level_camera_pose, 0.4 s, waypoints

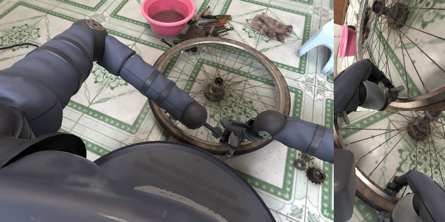R 210 640 190, -18 87 -47, 1 47 88, 35, tips 16 20 124, 23 70 126, 7 69 125, -10 43 56, -22 42 51. L 29 619 314, -46 89 5, -37 -14 -92, 0, tips 16 -37 125, 16 -55 126, 7 -45 63, -10 -43 56, -22 -42 51. Camera 701, 0 88 47, 100 0 0
R553660298482587453501547588035t500500500i500500500m500500500r500500500l500500500 L507655329454589505463486408000t500500500i500500500m500500500r500500500l500500500

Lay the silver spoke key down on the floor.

R553660298482587454501547588020t504537487i498480494m498481491 L507654328466594495459480411000t503487496i502514494l501500500
